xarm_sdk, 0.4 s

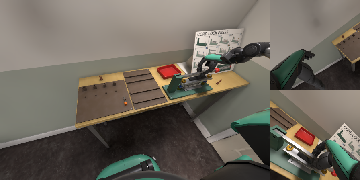R 435 -535 132, 4 0 -100, 100 0 4, 7, tips 15 35 124, 23 57 125, 6 56 125, -10 43 56, -22 42 51. L 351 349 370, 0 0 -100, -100 0 0, 96, tips 15 12 123, 21 -106 124, 4 -106 125, -13 -107 122, -28 -104 102. Base. Head -18 42. Camera 144 -26 479, 60 -23 -77, -31 -95 5
right.set_servo_cartesian([435.3, -535.0, 131.8, 178.0, -0.1, 89.7])
right.set_gripper_position(62)
right.move_thumb(14.6, 34.5, 124.3)
right.move_index(23.1, 56.8, 125.3)
right.move_middle(6.5, 56.4, 125.4)
right.move_ring(-10.3, 43.3, 55.6)
right.move_little(-22.1, 41.7, 50.5)
left.set_servo_cartesian([351.4, 348.6, 370.3, 180.0, -0.2, -90.0])
left.set_gripper_position(850)
left.move_thumb(15.1, 12.0, 123.1)
left.move_index(21.1, -105.7, 124.2)
left.move_middle(4.0, -106.2, 125.3)
left.move_ring(-12.5, -106.9, 121.5)
left.move_little(-28.1, -104.4, 102.2)
base.move(0.0, 0.0, 0.0)
head.move(-18.0, 42.1)

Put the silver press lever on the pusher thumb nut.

right.set_servo_cartesian([434.6, -534.5, 131.6, 178.0, -0.1, 89.7])
right.set_gripper_position(112)
right.move_thumb(14.7, 31.4, 123.8)
right.move_index(23.2, 60.4, 125.6)
right.move_middle(6.3, 59.2, 125.3)
right.move_ring(-10.6, 42.8, 55.3)
right.move_little(-21.8, 41.7, 50.5)
left.set_servo_cartesian([351.2, 349.1, 370.2, 180.0, -0.2, -90.0])
base.move(0.1, -0.1, 0.0)
